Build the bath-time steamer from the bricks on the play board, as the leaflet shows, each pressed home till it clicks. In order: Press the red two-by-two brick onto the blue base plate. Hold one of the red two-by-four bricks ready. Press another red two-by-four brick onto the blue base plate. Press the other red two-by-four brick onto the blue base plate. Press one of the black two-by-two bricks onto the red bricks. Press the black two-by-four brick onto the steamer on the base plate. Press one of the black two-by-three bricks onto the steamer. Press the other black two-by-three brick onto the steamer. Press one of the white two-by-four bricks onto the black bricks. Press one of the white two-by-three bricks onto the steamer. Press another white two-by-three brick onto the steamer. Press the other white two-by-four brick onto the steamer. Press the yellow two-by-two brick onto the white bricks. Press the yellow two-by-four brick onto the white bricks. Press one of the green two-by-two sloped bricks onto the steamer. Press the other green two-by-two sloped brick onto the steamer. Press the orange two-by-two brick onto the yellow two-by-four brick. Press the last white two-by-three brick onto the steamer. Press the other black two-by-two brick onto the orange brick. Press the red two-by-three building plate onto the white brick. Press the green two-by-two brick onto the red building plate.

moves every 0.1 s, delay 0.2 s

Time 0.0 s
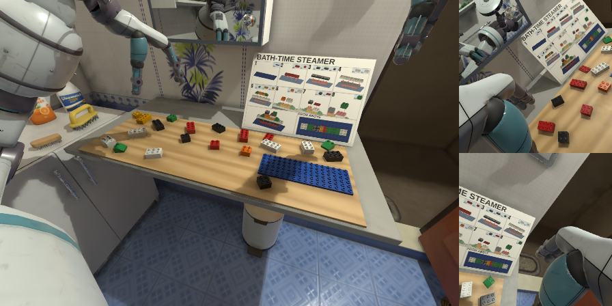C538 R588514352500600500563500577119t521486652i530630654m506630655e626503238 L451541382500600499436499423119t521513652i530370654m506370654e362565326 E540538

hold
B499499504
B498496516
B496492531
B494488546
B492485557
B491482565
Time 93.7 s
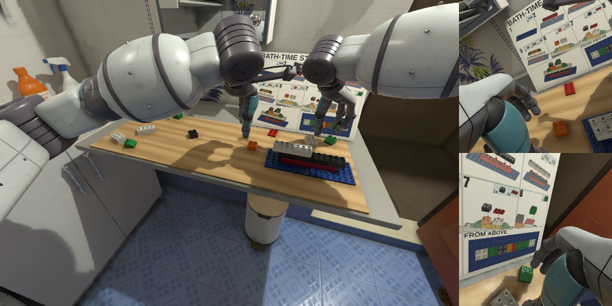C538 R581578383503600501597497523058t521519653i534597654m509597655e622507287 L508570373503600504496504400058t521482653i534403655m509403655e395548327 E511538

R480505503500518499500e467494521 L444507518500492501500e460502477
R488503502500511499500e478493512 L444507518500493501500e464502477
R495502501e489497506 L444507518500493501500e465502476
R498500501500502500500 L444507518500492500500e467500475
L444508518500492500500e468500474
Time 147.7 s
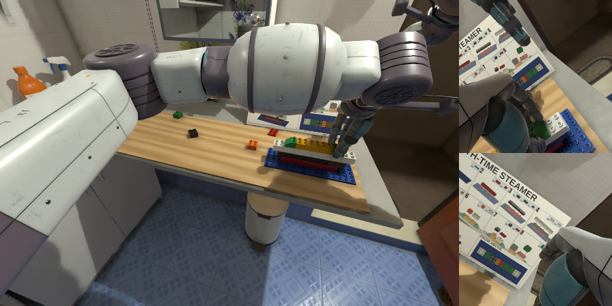C538 R606543378500600500529500596085t521486652i522630652m509555593e652509252 L577575351495600502466500406025t520466652i534420654m508421654e455527338 E511538

hold
hold
hold
hold
hold
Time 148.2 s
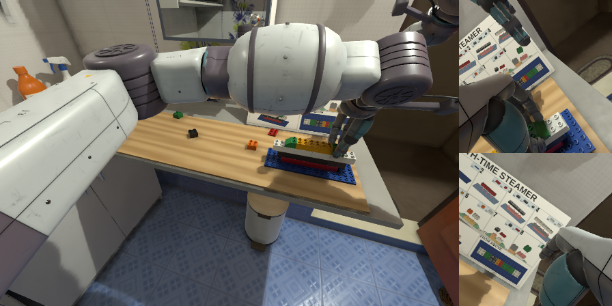C538 R606543378500600500529500596085t521486652i522630652m509555593e652509252 L577575351495600502466500406025t520466652i534420654m508421654e455527338 E511538

hold
hold
hold
hold
hold
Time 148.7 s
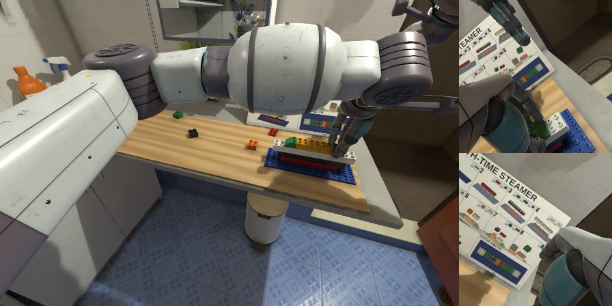C538 R606543378500600500529500596085t521486652i522630652m509555593e652509252 L577575351495600502466500406025t520466652i534420654m508421654e455527338 E511538

hold
hold
hold
hold
hold
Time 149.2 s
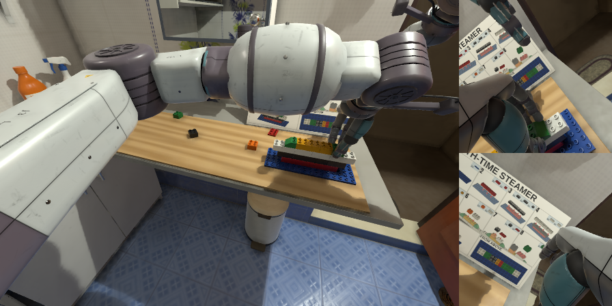C538 R606543378500600500529500596085t521486652i522630652m509555593e652509252 L577575351495600502466500406025t520466652i534420654m508421654e455527338 E511538

hold
hold
L499516501t504467489i498515496
L499510501t502484496i499507498m500508497
L499504501t500501500i500501500m500501500e499498500
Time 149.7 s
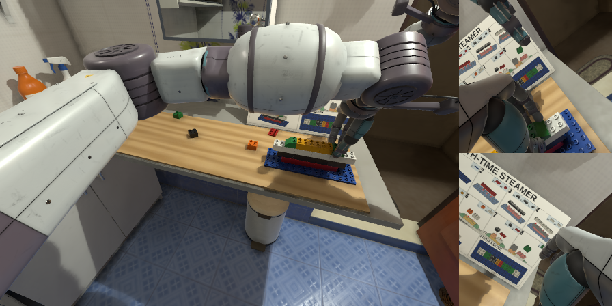C538 R606543378500600500529500596085t521486652i522630652m509555593e652509252 L577575351495600502466500406025t520466652i534420654m508421654e455527338 E511538

L499502501i500499500m499500500e499497500
L499501500m500499500e499499500
R500499500 Lt500499500i500499500m500499500e499500500
L500497500t499500500i500499500m500499500
L500487500t500504500i500495500m500494500
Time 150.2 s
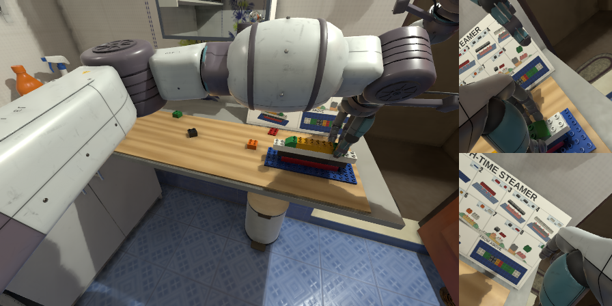C538 R606543378500600500529500596085t521486652i522630652m509555593e652509251 L576575350494600501466499406030t521469653i534418654m509419654e455525337 E511538

L499475500t500508500i500489500m500488500
L493474503t501510500i500488500m500487500e494484498
L484479507500499499500t501509500i500489500m500490500
L468486514i500495500
L453492520501498499500e453500500
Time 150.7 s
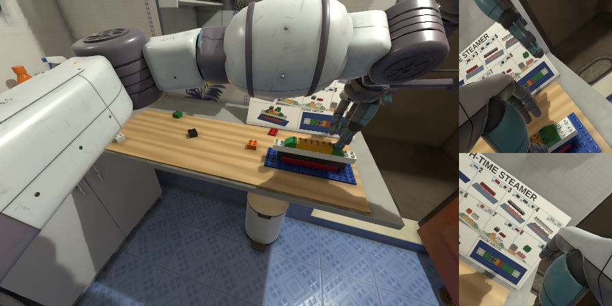C538 R606543378500600500529500596085t521486652i522630652m509555593e652509252 L573565352495600502466500406054t521479653i534405654m508405654e451520337 E511538

L444497524501498498500e442503498
L441500525501498498500e438506495
L440506525500498498500e440514493
L441509526500498498500e439512489
L443520524500497498500
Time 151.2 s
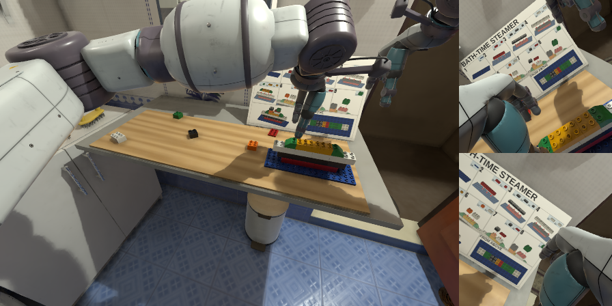C538 R606544378500600500529500596085t521486652i522630652m509555593e652509252 L545564365498600504469503405058t521482653i534403654m509403654e422524335 E511538

L449522523
L462526516501499499500
L477526510501499499500e477514492
L490525504500499500500e489509496
L498521501
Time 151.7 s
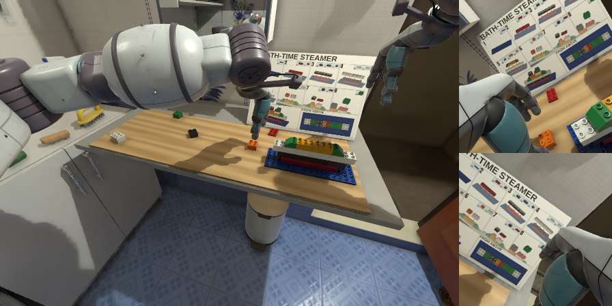C538 R606543378500600500529500596085t521486652i522630652m509555593e652509251 L521575374502600505473505404058t521482653i534403654m509403654e399533329 E511538

L500512501
hold
L500500500
hold
hold
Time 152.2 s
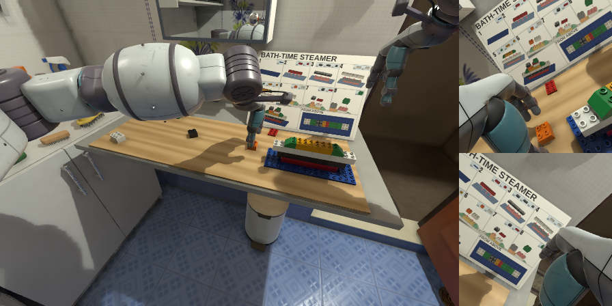C538 R606544378500600500529500596085t521486652i522630652m509555593e652509252 L520581375501600504473504404058t521482653i534403654m509403654e398535329 E511538

hold
hold
hold
hold
hold
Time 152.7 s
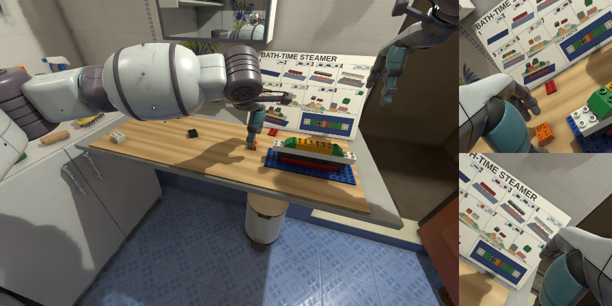C538 R606544378500600500529500596085t521486652i522630652m509555593e652509252 L521581375501600504473504404058t521482653i534403654m509403654e398535329 E511538

hold
hold
hold
hold
hold
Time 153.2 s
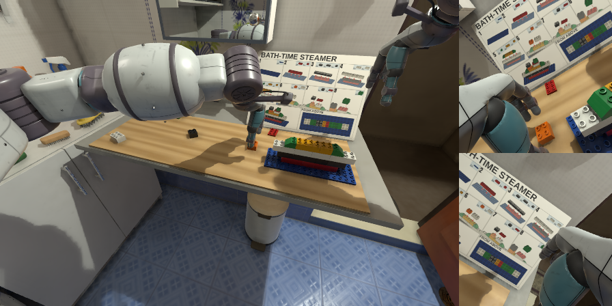C538 R606544378500600500529500596085t521486652i522630652m509555593e652509252 L521581375501600504473504404058t521482653i534403654m509403654e398535329 E511538

L501506505500501500500t500497500i500502500m501502500
L502513509500503500500t500494500i500504500m501505500
L502519509500503500500i500504500m500505500
L501520506500502500500t500496500i500504500m500505500
L500516503t500497500i500504500m500505500
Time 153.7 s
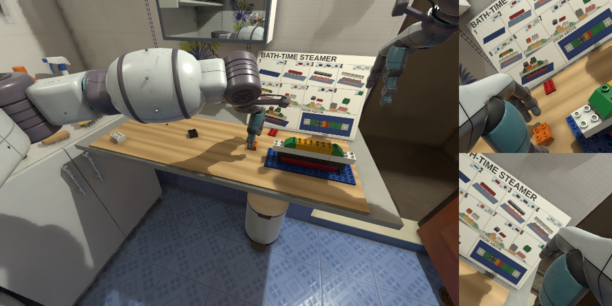C538 R606544378500600500529500596085t521486652i522630652m509555593e652509251 L521587378501600504470504405049t521477653i534407654m509408654e398538329 E511538

L500511501t500497500i500504500m500505500
Lt500497500i500504500m500505500
L500501500t500497500i500504500m500505500
L500500500t500497500i500504500m500505500
Lt500496500i500504500m500505500
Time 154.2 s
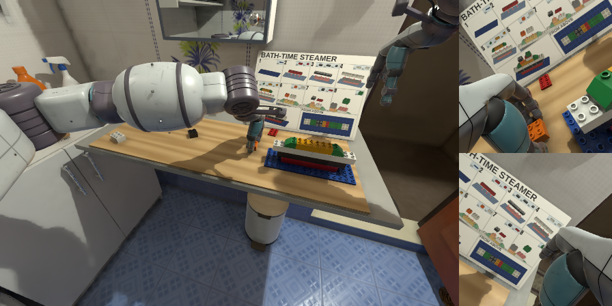C538 R606544378500600500529500596085t521486652i522630652m509555593e652509252 L521591378501600504469504405038t522473653i534413654m509415654e398541329 E511538

Lt500496500i500504500m500505500
Lt500496500i500504500m500505500
Lt500501500i500504500m499500500
L500498500i500504500m500499500
L500485500t500494499i499501500m500504499e500489500
